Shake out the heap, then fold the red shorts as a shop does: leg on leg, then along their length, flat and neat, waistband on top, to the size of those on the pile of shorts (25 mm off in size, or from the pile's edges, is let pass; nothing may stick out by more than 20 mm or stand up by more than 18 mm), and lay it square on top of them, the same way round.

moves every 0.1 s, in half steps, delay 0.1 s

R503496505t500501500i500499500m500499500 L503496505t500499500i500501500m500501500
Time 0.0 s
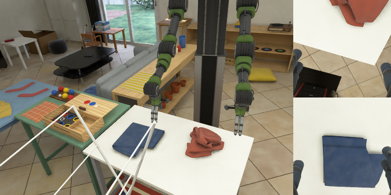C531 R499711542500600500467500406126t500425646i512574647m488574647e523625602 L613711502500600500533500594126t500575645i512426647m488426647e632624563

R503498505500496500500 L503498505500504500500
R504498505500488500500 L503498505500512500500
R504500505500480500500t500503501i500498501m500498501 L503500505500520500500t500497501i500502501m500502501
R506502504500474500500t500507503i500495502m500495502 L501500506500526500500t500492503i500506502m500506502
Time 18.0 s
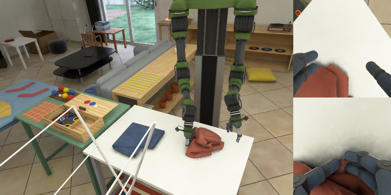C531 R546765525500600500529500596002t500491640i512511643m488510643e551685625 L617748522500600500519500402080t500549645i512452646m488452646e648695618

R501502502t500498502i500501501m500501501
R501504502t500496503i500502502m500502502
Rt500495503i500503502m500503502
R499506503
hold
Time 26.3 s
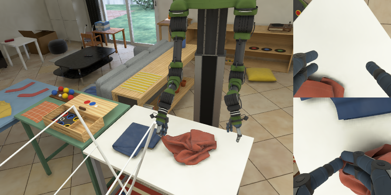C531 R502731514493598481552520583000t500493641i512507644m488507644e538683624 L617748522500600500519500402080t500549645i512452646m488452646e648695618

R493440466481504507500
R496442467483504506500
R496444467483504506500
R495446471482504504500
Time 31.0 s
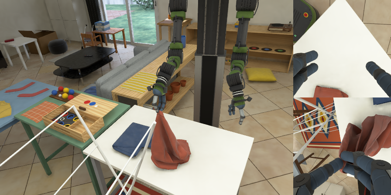C531 R501675502486590460554541574000t500494641i512507644m488507644e538646620 L617713521500600500519500402080t500549645i512452646m488452646e648660618

R532434516491500500500
R538424520490500498500
R543414522488500499500
R549406524486502498500
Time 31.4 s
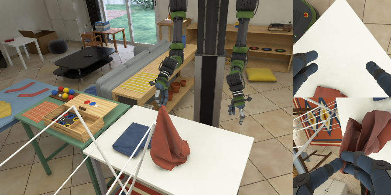C531 R506665504486588455554544571000t500494641i512507644m488507644e541648623 L617713521500600500519500402080t500549645i512452646m488452646e648660618

R552396526486502498500
R555390527484502499500
R557386528484502499500
R560382529483502497500
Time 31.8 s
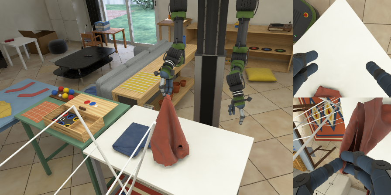C531 R512651506486585450555549568000t500494641i512507644m488507644e543649624 L617713521500600500519500402080t500549645i512452646m488452646e648660618

R563380530483500497500
R563376530483500497500
R563378530483500497500
R561378531483502497500
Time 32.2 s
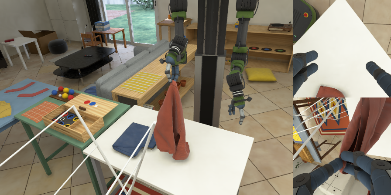C531 R523631511487580441556555562000t500494641i512507644m488507644e547648623 L617713521500600500519500402080t500549645i512452646m488452646e648660618

R561380531483502497500
R558382530483502497500
R556388529484502499500
R555394527486502498500
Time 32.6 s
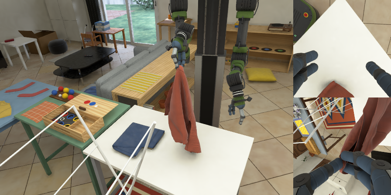C531 R531615514487575435558559557000t500494641i512507644m488507644e550646620 L617713521500600500519500402080t500549645i512452646m488452646e648660618

R549402525486502498500
R547410525488500497500
R539420522488500499500
R535428519490500498500
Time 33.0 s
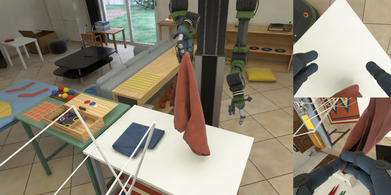C531 R540598518488570430559562552000t500494641i512507644m488507645e555642613 L617713521500600500519500402080t500549645i512452646m488452646e648660618

R528442518491500500500
R522454514493500499500
R514470511
hold
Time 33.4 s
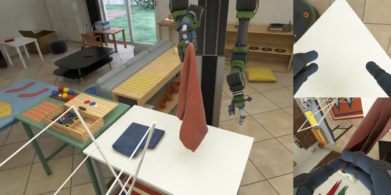C531 R544590520488567427559564549000t500494641i512507644m488507645e557639611 L617713521500600500519500402080t500549645i512452646m488452646e648660618

hold
hold
hold
hold
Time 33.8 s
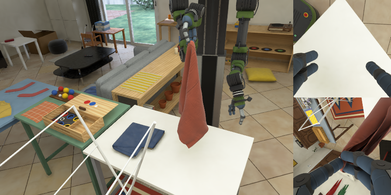C531 R545588520488567426559565549000t500494641i512507644m488507645e558639610 L617713521500600500519500402080t500549645i512452646m488452646e648660618

R539536471
R559560452
R494522507
R419466573
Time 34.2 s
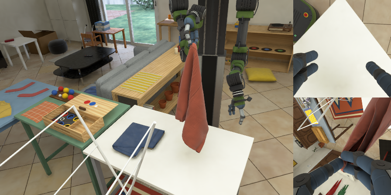C531 R549592517488567427559564549000t500494641i512507644m488507645e560639611 L617713521500600500519500402080t500549645i512452646m488452646e648660618

R459488539
R539542471
R521522488500500500500
R456464547
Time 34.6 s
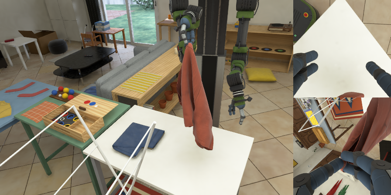C531 R544593520488567426559564549000t500494641i512507644m488507645e557641613 L617713522500600500519500402080t500549645i512452646m488452646e648660618

R482480522
R556536459
R562528453
R512470497
